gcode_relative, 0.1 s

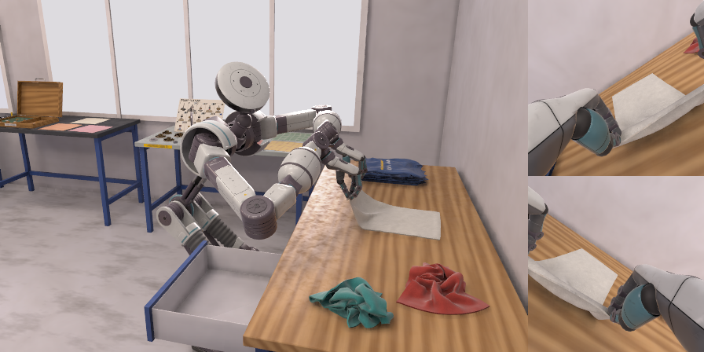R 669 -43 956, 14 2 -99, 98 15 14, 0, tips 20 51 153, 31 60 154, 6 64 154. L 639 200 946, 13 2 -99, -98 -16 -14, 0, tips 19 -53 151, 26 -65 153, 4 -68 154. Base. Camera 1023 -1729 1587, -38 87 -31, 92 40 0

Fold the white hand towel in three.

T1 G91 G1 X-10.4 Y-1.7 Z-8.0 A-0.2 B1.0 C0.0 S0.0
T2 G91 G1 X-10.2 Y-2.0 Z-7.6 A-0.1 B0.8 C0.0 S0.0
